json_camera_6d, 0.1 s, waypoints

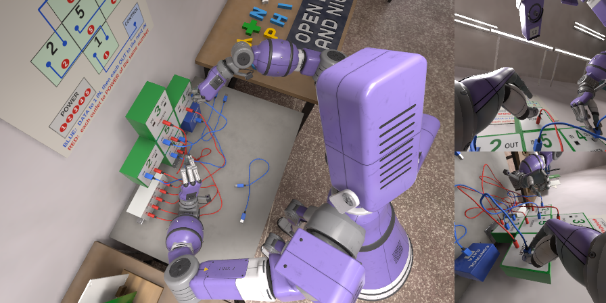R -112 -202 977, -67 4 74, -37 85 -38, 1, tips 19 37 124, 15 61 125, 6 45 62, -10 43 55. L -124 23 875, -20 -98 -1, -35 7 93, 13, tips 15 -27 125, 15 -66 125, 6 -43 74, -10 -40 66. Base. Camera 1094, -1 -36 -93
{"right": {"position": [-0.112, -0.202, 0.977], "rotation": [0.643, 0.531, 0.553, -0.373, 0.847, -0.380], "gripper": 0.001, "thumb": [0.019, 0.037, 0.124], "index": [0.015, 0.061, 0.125], "middle": [0.006, 0.045, 0.062], "ring": [-0.010, 0.043, 0.055]}, "left": {"position": [-0.124, 0.023, 0.875], "rotation": [0.913, -0.192, 0.361, -0.355, 0.067, 0.933], "gripper": 0.013, "thumb": [0.015, -0.027, 0.125], "index": [0.015, -0.066, 0.125], "middle": [0.006, -0.043, 0.074], "ring": [-0.010, -0.040, 0.066]}, "base": [0.000, 0.000, 0.000]}

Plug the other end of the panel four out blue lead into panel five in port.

{"right": {"position": [-0.115, -0.205, 0.978], "rotation": [0.639, 0.533, 0.554, -0.378, 0.846, -0.377], "gripper": 0.000, "thumb": [0.017, 0.056, 0.117], "index": [0.019, 0.040, 0.117], "middle": [0.006, 0.045, 0.063], "ring": [-0.010, 0.043, 0.055]}, "left": {"position": [-0.125, 0.022, 0.876], "rotation": [0.916, -0.197, 0.349, -0.341, 0.074, 0.937], "gripper": 0.014, "thumb": [0.015, -0.026, 0.125], "index": [0.015, -0.066, 0.125], "middle": [0.006, -0.044, 0.074], "ring": [-0.010, -0.040, 0.066]}, "base": [0.000, 0.000, 0.000]}
